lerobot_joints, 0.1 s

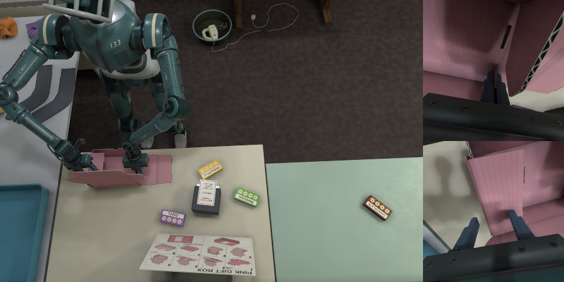R joints 89 32 -117 87 85 -49 54, 523 -136 88, 18 15 -97, -10 99 13, 59. L joints 81 17 -123 88 49 -55 100, 514 87 23, 44 5 -90, -9 100 1, 2. Torso joints 469. Base. Camera 917 528 1512, -36 -7 -93, -4 100 -5
{"right_j1.pos": 88.8, "right_j2.pos": 31.6, "right_j3.pos": -117.3, "right_j4.pos": 87.4, "right_j5.pos": 85.3, "right_j6.pos": -49.1, "right_j7.pos": 53.7, "right_grip.pos": 54, "left_j1.pos": 81.2, "left_j2.pos": 17.4, "left_j3.pos": -123.4, "left_j4.pos": 87.7, "left_j5.pos": 48.8, "left_j6.pos": -54.6, "left_j7.pos": 99.9, "left_grip.pos": 2, "t1.pos": 468.6, "forward.pos": 0.0, "left.pos": 0.0, "turn_left.pos": 0.0}

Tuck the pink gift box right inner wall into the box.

{"right_j1.pos": 87.1, "right_j2.pos": 25.8, "right_j3.pos": -120.5, "right_j4.pos": 84.9, "right_j5.pos": 78.2, "right_j6.pos": -50.7, "right_j7.pos": 60.8, "right_grip.pos": 48, "left_j1.pos": 79.6, "left_j2.pos": 16.2, "left_j3.pos": -124.0, "left_j4.pos": 85.0, "left_j5.pos": 50.0, "left_j6.pos": -53.1, "left_j7.pos": 97.9, "left_grip.pos": 0, "t1.pos": 467.2, "forward.pos": 0.0, "left.pos": 0.0, "turn_left.pos": 0.0}
